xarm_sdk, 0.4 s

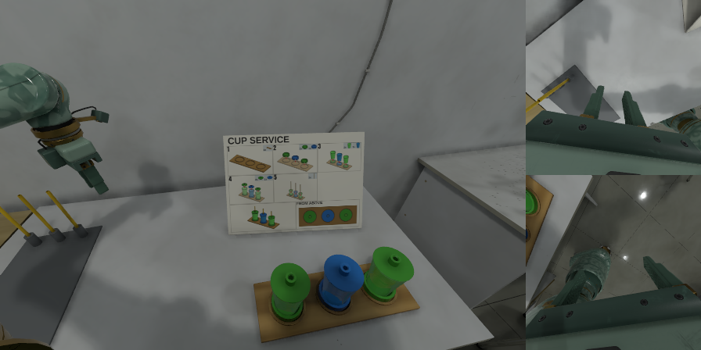R 324 -335 236, 0 -1 -100, -4 -100 1, 102. L 339 554 228, 3 -2 -100, -10 -99 2, 34. Base. Head 27 37. Camera 183 40 539, 71 36 -60, 46 -89 0
right.set_servo_cartesian([323.8, -335.4, 235.6, 179.3, -0.2, -2.5])
right.set_gripper_position(788)
left.set_servo_cartesian([339.4, 553.5, 228.1, 179.0, -1.8, -5.9])
left.set_gripper_position(260)
base.move(0.0, 0.0, 0.0)
head.move(27.1, 37.2)

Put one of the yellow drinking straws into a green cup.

right.set_servo_cartesian([323.7, -335.6, 235.6, 179.2, -0.2, -2.6])
left.set_servo_cartesian([305.7, 646.6, 229.1, 179.5, -0.8, -6.0])
base.move(0.1, -0.1, 0.0)
